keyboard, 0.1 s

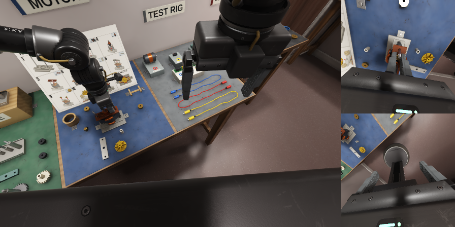R 90 218 186, 0 100 0, 100 0 7, 110. L -260 524 350, 0 100 0, 47 0 -88, 11. Base. Camera 622, 0 85 53, 100 0 0

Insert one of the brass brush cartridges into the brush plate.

L> z16
